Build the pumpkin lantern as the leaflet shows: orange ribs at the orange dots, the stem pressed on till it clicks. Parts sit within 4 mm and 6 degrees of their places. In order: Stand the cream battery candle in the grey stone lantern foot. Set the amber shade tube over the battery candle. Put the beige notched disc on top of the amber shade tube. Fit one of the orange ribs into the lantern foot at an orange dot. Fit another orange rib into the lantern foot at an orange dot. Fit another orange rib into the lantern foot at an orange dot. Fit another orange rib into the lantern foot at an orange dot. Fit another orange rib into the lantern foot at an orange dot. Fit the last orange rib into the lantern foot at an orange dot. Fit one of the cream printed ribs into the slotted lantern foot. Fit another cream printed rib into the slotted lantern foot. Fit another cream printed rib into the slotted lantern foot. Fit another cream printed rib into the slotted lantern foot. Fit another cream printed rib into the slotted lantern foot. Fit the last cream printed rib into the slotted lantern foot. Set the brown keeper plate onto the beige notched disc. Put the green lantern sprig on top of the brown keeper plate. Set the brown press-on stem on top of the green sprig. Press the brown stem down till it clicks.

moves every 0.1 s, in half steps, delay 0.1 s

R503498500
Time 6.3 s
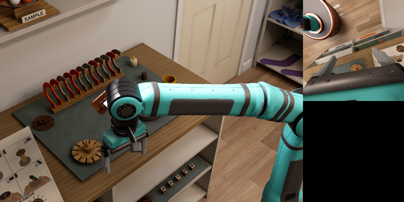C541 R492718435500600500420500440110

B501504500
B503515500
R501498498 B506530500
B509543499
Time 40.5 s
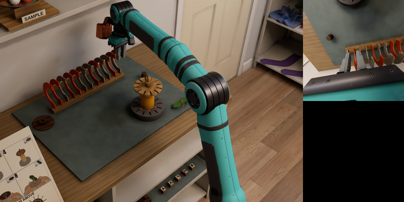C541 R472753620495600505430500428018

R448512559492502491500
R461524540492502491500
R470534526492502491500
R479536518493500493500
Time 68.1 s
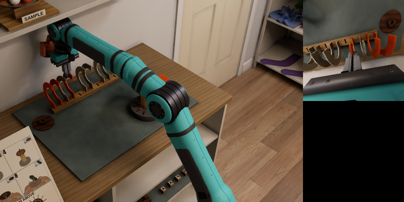C541 R421759588501600499429500429003

R532468493500494500500
R562482489500488500500
R591490484499482499500
R614494481500476500500
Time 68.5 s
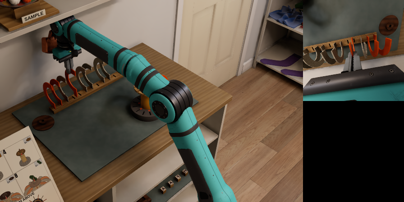C541 R427754587501600499433500426003

R627496478500474500500
R632496477500472500500
R634494479500472500500
R638490478500472500500
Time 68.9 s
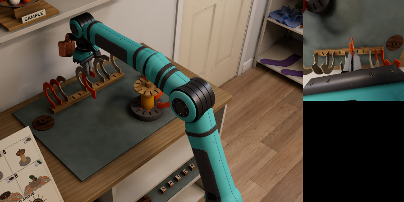C541 R450754583501600499446500416003

R639488477500470500500
R632488479500472500500
R620492480499474498500
R600496484499480498500
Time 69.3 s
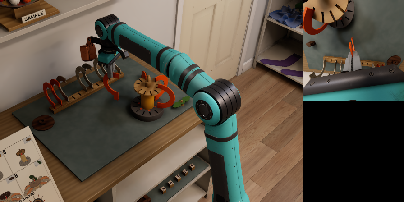C541 R474752580501600499462500408003

R578500486499484498500
R555502489500488500500
R538500494
R520500496500496500500
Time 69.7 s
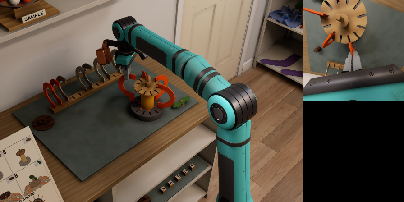C541 R487753578501600499471499404003

hold
hold
hold
hold
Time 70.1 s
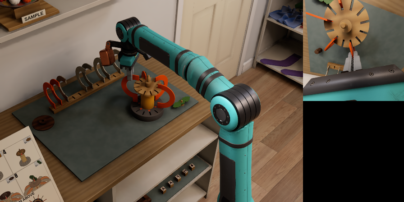C541 R488753577501600499472499404003

hold
hold
R499496498
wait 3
R504500499
R504504499
R504506499
R504508499
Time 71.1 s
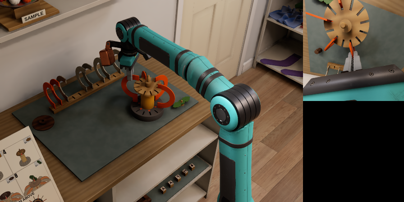C541 R489753577501600499472499404003

R502512499
R502516499
R501516498
R501512498
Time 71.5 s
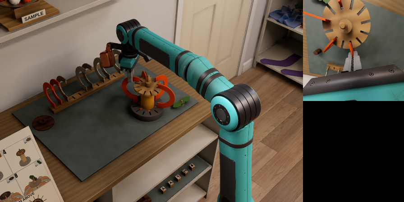C541 R489756577501600499472499404003

hold
hold
hold
R501502498
R501504498
